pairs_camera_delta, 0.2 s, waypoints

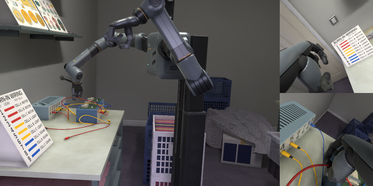R -443 49 1977, -17 97 16, 6 -16 99, 0, tips 14 44 107, 24 47 108, 6 45 63, -14 43 56. L -92 -172 1121, -24 96 13, 97 22 14, 10, tips 18 -28 107, 26 -65 109, 6 -44 75, -13 -40 67. Base. Camera 1307, 4 -99 -16

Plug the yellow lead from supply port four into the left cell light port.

R: position x=-3 y=-1 z=+15 thumb thumb_x=+5 thumb_y=+8 thumb_z=-4 index index_x=-1 index_y=-8 index_z=-5 middle middle_x=+0 middle_y=+0 middle_z=+1 ring ring_x=+0 ring_y=+0 ring_z=+0 | L: grip=+1 thumb thumb_x=+0 thumb_y=+0 thumb_z=-1 index index_x=+0 index_y=-1 index_z=+0 middle middle_x=+0 middle_y=+0 middle_z=+0 ring ring_x=+0 ring_y=-1 ring_z=+0 | base forward=+0 left=+0 turn_left=+0.0
